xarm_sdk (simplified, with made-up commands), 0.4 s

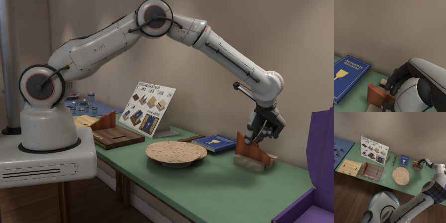R 801 15 112, -13 31 -94, 93 37 -1, 26, tips 22 44 175, 33 93 177, 9 90 177, -14 57 92, -30 56 83. Base. Camera 148 -792 419, 33 92 -20, 94 -33 4
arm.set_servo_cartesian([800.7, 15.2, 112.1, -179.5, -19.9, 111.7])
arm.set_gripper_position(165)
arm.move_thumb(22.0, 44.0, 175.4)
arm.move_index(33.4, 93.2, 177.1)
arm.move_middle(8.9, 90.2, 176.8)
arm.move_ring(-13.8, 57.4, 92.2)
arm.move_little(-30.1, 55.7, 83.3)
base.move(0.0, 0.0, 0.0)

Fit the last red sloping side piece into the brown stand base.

arm.set_servo_cartesian([800.1, 15.2, 84.5, -179.7, -19.8, 111.6])
arm.set_gripper_position(187)
arm.move_thumb(21.1, 41.0, 176.3)
arm.move_index(33.3, 92.9, 177.7)
arm.move_middle(8.9, 92.4, 177.9)
arm.move_ring(-13.8, 57.3, 93.9)
arm.move_little(-30.2, 55.9, 85.1)
base.move(-0.1, 0.2, 0.0)
